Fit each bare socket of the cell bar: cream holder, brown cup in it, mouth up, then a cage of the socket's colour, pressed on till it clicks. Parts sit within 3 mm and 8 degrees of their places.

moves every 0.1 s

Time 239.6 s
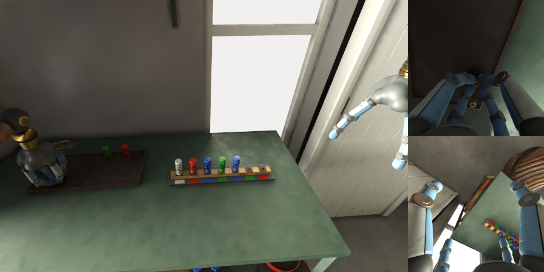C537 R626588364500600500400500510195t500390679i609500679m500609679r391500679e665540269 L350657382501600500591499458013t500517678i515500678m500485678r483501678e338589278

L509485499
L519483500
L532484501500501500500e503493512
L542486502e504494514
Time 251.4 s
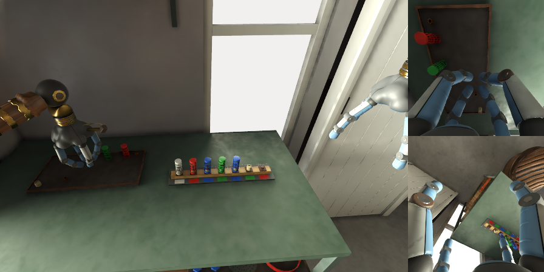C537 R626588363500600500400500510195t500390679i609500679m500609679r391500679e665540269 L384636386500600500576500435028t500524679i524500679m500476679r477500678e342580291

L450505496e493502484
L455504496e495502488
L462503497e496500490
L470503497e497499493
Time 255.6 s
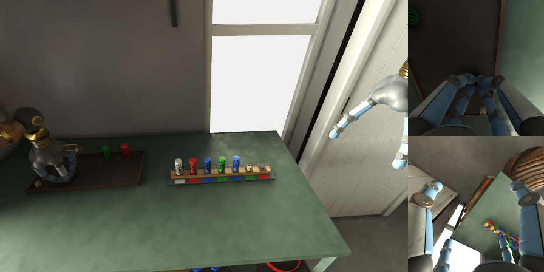C537 R626588364500600500400500510195t500390679i609500679m500609679r391500679e665540269 L357658385500600500576501435008t500513681i514500681m500485681r486500681e339590282

Lt500495497i493500496m500507496r507500496
Lt500492495i489500493m500512493r511500493
Lt500490494i487500492m500514492r514500492
Lr513500492
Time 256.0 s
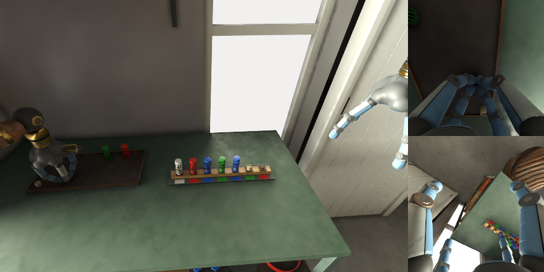C537 R626588364500600500400500510195t500390679i609500679m500609679r391500679e665540269 L357658385500600500576500435007t500512679i513500679m500485680r486500679e339590281

Lt500492495
hold
hold
L500494499
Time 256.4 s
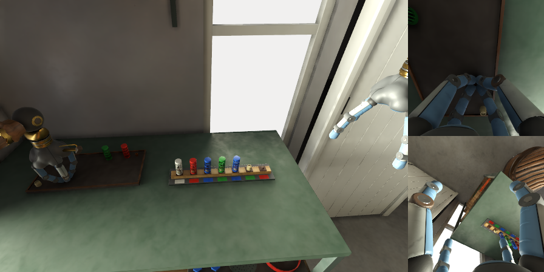C537 R626588363500600500400500510195t500390679i609500679m500609679r391500679e665540269 L357658385500600500576500435007t500512679i513500679m500486679r487500679e339590281

L501489499
L507482499
L516478500
L529478501e503489512
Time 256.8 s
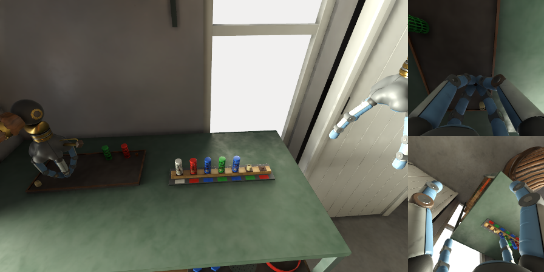C537 R626588363500600500400500510195t500390679i609500679m500609679r391500679e665540269 L360652385500600500576501435007t500512679i513500679m500486679r487500679e339588282

L541481502i488501493r512498493e505490516
L550484502e507494519
L553487502e509496522
L554489502e511499524
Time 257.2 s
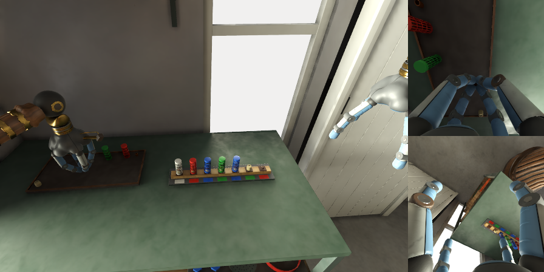C537 R626588363500600500400500510195t500390679i609500679m500609679r391500679e665540269 L383644387499600501576501435007t500512679i513500679m500486679r487499679e341584289

L554490502e513500526
L554492502e514498527
L554492502e516497529
L555491502e518498530
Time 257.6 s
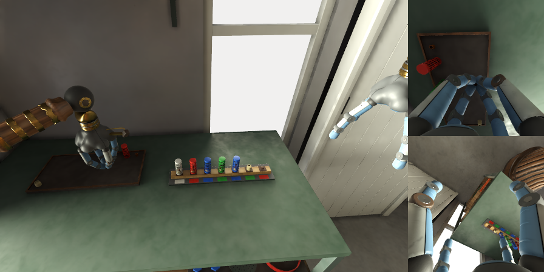C537 R626588363500600500400500510195t500390679i609500679m500609679r391500679e665540269 L407641388499600500576501435007t500512679i513500679m500486679r487499679e347583301

L554491503e521498532
L554491502e523496533
L554492502e525497533
L553492502e528499533
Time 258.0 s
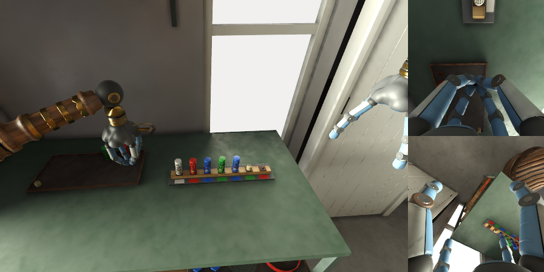C537 R626588363500600500400500510195t500390679i609500679m500609679r391500679e664540269 L431637389499600500576501435007t500512679i513500679m500486679r487499679e356581314

L553492502m501514492e529498532
L554492502e531496532
L554491502e534496532
L554491502e535496530
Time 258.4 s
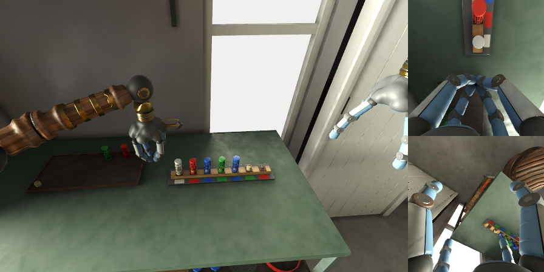C537 R626588363500600500400500510195t500390679i609500679m500609679r391500679e664540269 L452634390499600500576501435006t500512679i513500679m500486679r487499679e370579328

L553492502e537494529
L553492502e539493528
L553491502
L553491502
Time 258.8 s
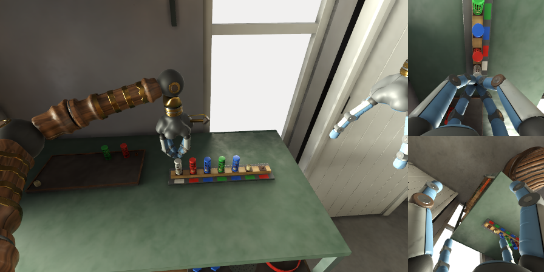C537 R626588363500600500400500510195t500390679i609500679m500609679r391500679e664540268 L475630392499600500576501435006t500512679i513500679m500486679r487499679e386576340

L553492502e544495522
L552492502e544493520
L552492501e546493518
Re498501504 L552492501e548496516
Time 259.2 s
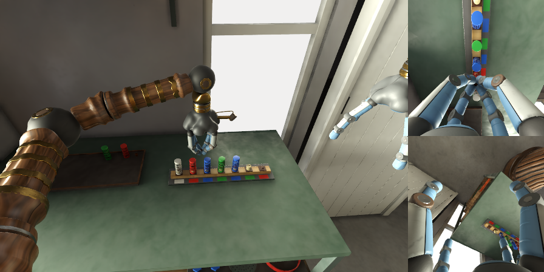C537 R625589363500600500400500510195t500390679i609500679m500609679r391500679e664541268 L502628393499600500576501435006t500512679i513500679m500486679r487499679e406574349

L553490502e550494514
L552493502e551496512
L552492502r512500494e552494509
L552498502e552495506
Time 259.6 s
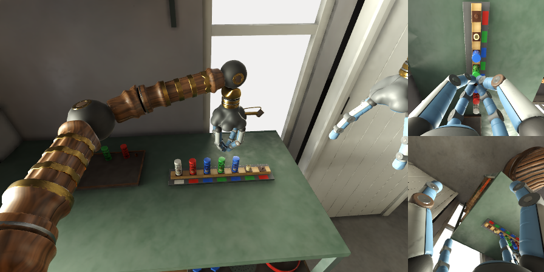C537 R625589363500600500400500510195t500390679i609500679m500609679r391500679e664540268 L526625395499600500576501435006t500512679i513500679m500486679r487500679e428570355

L552505502e551501503
L547515502e548507501
L539526501e540512499
L527533501
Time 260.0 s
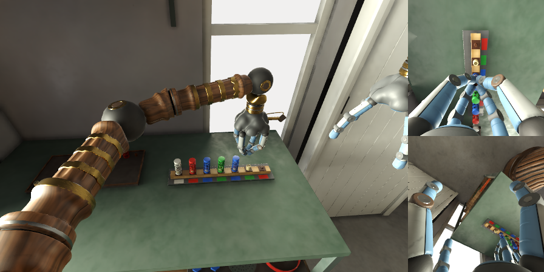C537 R625588363500600500400500510195t500390679i609500679m500609679r391500679e663539268 L545632396499600500576501435006t500512679i513500679m500486679r487500679e448571355

L517536500
L508533499
L502527500
L499518500
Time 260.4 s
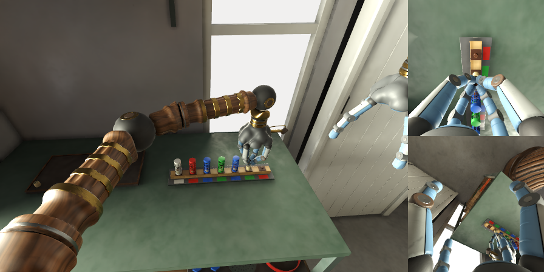C537 R625588363500600500400500510195t500390679i609500679m500609679r391500679e663539268 L549645396499600500576501435006t500512679i513500679m500486679r487500679e453579355

L499510499e501504499
L499504498
hold
Li489500494m500514492r512499493
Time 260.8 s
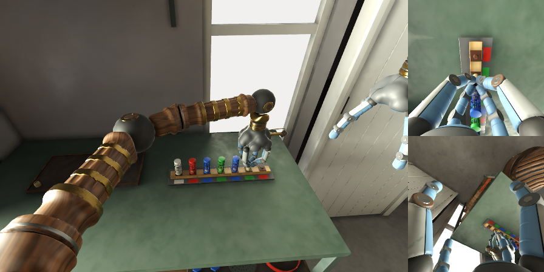C537 R625588363500600500400500510195t500390679i609500679m500609679r391500679e663540268 L549648396500600501576501435006t500512679i513500679m500486679r487500679e453580355

hold
hold
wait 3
L498499499
L497499499
